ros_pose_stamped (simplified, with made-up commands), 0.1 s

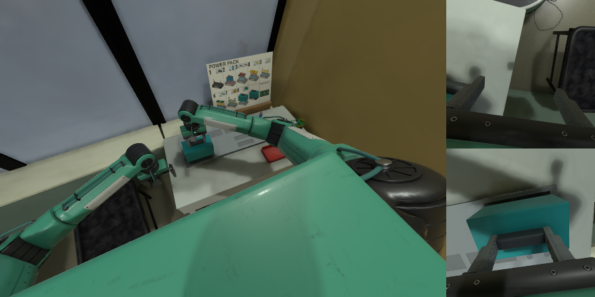R 588 -91 872, 0 -1 -100, 6 100 -1, 69. L 473 123 845, 0 0 -100, 0 100 0, 110. Base. Camera 121 -29 1494, 50 -23 -83, -41 -91 0
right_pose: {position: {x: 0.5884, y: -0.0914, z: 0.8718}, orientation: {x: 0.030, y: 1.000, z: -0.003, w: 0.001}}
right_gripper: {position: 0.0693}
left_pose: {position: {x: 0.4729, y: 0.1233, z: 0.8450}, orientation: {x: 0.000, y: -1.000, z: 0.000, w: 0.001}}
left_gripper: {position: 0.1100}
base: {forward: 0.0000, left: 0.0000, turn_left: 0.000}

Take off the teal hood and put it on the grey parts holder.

right_pose: {position: {x: 0.5864, y: -0.0911, z: 0.8679}, orientation: {x: 0.030, y: 1.000, z: 0.004, w: -0.006}}
right_gripper: {position: 0.0595}
left_pose: {position: {x: 0.4729, y: 0.1233, z: 0.8451}, orientation: {x: 0.000, y: -1.000, z: 0.000, w: 0.001}}
base: {forward: 0.0000, left: -0.0001, turn_left: 0.000}
